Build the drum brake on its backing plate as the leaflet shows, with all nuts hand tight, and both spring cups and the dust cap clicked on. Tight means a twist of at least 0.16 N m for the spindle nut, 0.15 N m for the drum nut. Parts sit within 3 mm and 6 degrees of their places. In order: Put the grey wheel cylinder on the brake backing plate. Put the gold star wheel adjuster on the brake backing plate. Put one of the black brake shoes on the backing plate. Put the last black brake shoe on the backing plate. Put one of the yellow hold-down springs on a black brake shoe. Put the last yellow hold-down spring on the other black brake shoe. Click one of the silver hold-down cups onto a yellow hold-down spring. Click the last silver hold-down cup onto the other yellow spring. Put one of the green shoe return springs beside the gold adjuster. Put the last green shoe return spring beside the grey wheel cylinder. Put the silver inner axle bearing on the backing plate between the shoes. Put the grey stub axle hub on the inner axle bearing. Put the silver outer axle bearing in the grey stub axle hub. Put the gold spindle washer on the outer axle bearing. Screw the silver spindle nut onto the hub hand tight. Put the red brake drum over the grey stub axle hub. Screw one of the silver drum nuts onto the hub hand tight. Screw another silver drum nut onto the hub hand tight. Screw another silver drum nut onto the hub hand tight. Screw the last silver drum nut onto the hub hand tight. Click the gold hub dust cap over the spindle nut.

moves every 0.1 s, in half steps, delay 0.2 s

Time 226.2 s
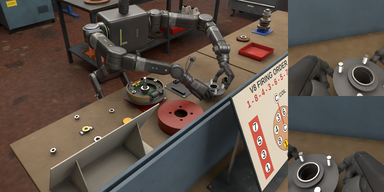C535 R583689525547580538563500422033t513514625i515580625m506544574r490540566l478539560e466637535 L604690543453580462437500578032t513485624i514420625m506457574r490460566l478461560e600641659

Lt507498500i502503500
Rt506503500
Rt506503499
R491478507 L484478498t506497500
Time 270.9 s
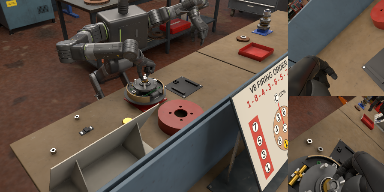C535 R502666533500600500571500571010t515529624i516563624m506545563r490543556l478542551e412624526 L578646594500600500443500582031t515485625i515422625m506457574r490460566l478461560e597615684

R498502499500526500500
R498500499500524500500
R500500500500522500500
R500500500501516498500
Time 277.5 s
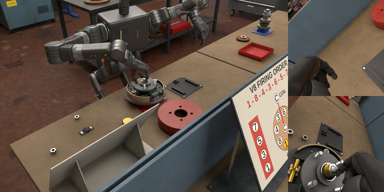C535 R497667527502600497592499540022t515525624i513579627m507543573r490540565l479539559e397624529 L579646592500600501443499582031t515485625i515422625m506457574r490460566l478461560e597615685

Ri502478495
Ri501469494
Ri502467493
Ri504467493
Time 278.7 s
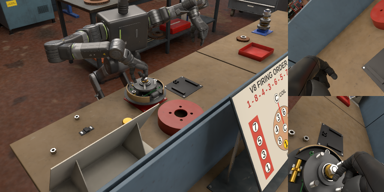C535 R495666527503600496592499540015t515523624i516562624m507544574r490540566l479539560e398625529 L578646593500600500443500582031t515485625i515422625m506457574r490460566l478461560e597615684

Ri499514502
Ri499515502
Ri499516502
Ri499516502
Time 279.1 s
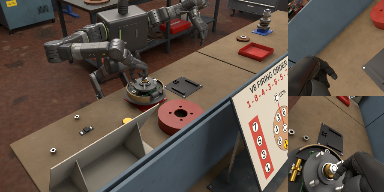C535 R495666527503600496592499540017t515523624i515565624m507544574r490540566l479539560e398625529 L578646593500600500443500582031t515485625i515422625m506457574r490460566l478461560e597615684

Ri499517501
Ri499517501
Ri499517501
Ri500516501
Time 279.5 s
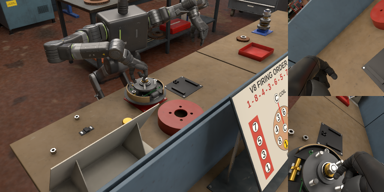C535 R495666526503600495592499540018t515523624i515568625m507544574r490540566l479539560e397625529 L578646593500600500443500582031t515485625i515422625m506457574r490460566l478461560e597615684

Ri500516501
hold
R502498512501496503500i501512500
R497492503505490504500
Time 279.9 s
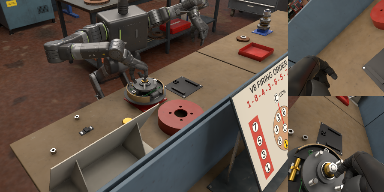C535 R495666526503600495592499540021t515523624i514574626m507544574r490540566l479539560e397625529 L578646593500600500443500582031t515485625i515422625m506457574r490460566l478461560e597615684

R493484501509486506500i502505500
R503480510507488505500i503500500
R513484520i503496500
R523492529i503494500
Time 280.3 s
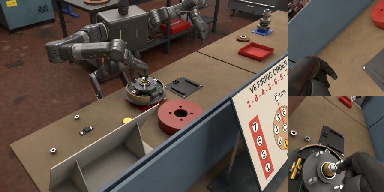C535 R495664526501600499590500544026t515523624i513584626m507544574r490540566l479539560e399625529 L579646593500600500443500582031t515485625i515422625m506457574r490460566l478461560e597615684

R526496532i503492500
R527498530i500492500e524490494
R523500524i499494500e519488497
R514500514
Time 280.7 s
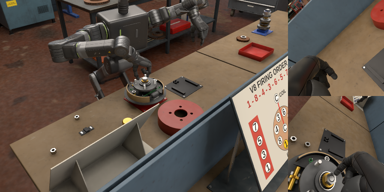C535 R500663531500600499589500546022t515523624i516576626m507544574r490540566l479539560e403623528 L579646593500600500443500582031t515485625i515422625m506457574r490460566l478461560e597615684

R504498506
hold
hold
R499500502
R499510502
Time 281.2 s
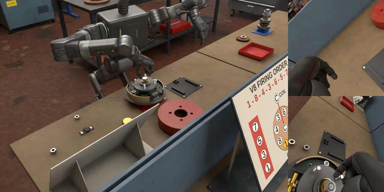C535 R502663533500600499589500546020t515523624i515572626m507544574r490540566l479539560e406622527 L579646593500600500443500582031t515485625i515422625m506457574r490460566l478461560e597615684

R497520501
R497516501
R496506500
R492498499
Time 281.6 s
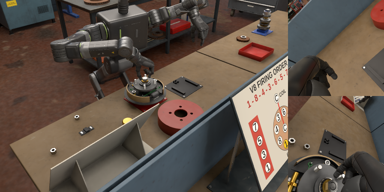C535 R502666533500600499589500546020t515523624i515572626m507544574r490540566l479539560e406623527 L579646593500600500443500582031t515485625i515422625m506457574r490460566l478461560e597615684

R487498495
R490498481
R493498469
R485498468
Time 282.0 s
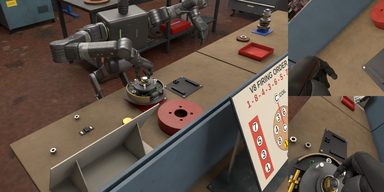C535 R501666532500600499589500546020t515523624i515572626m507544574r490540566l479539560e405624527 L579646593500600500443500582031t515485625i515422625m506457574r490460566l478461560e597615684

R472500478i500497499
R460500497i500496499
R460498519i501495499
R470498538i502491499
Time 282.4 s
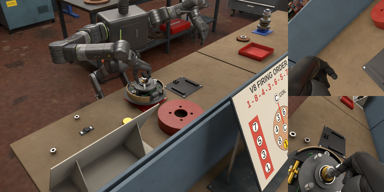C535 R498666526500600499589500546022t515523624i514576626m507544574r490540566l479539560e403625527 L579646593500600500443500582031t515485625i515422625m506457574r490460566l478461560e597615684

R482500555i503486499e487494506
R498500564i504483498e507492499
R510500562i504479498e525492493
R519498518i504474497
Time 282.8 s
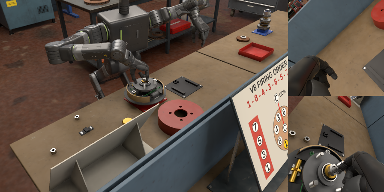C535 R496667529501600499591499542028t515523624i512587626m507544574r490540566l479539560e398625529 L579646592500600501443499582031t515485625i515422625m506457574r490460566l478461560e597615684

R529502481i502486498
R524506460i500503501
R513502451500500500500i498508502
R490502455i497505501
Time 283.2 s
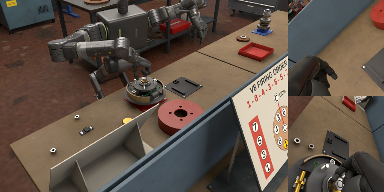C535 R499666534500600500589500546015t515523624i518562624m507544574r490540566l479539560e402624528 L578645594500600500443500582031t515485625i515422625m506457574r490460566l478461560e597615684

R470500473i498499500
R458498496
R458498518i500495499
R470498538i501490499
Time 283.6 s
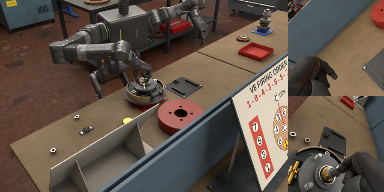C535 R498667526500600500589500546022t515523624i514576626m507544574r490540566l479539560e403625527 L579646593500600500443500582031t515485625i515422625m506457574r490460566l478461560e597615684

R480498555i503484498
R495498561i504478498e504490500
R510498540i504472498
R525500501i503479497
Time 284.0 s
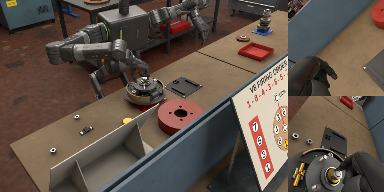C535 R496667532500600500590500545027t515523624i512586625m507544574r490540566l479539560e398625529 L579646593500600500443500582031t515485625i515422625m506457574r490460566l478461560e597615684

R535502482i501494499
R530502484i499504501
R524500488i498508502
R510500496i498506501
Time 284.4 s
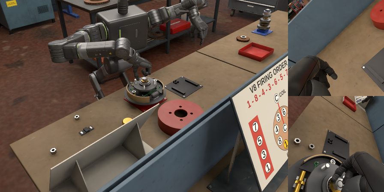C535 R500667534499600500589500546016t515523624i517563624m507544574r490540566l479539560e403624528 L578645594500600500443500582031t515485625i515422625m506457574r490460566l478461560e597615684

hold
hold
hold
hold
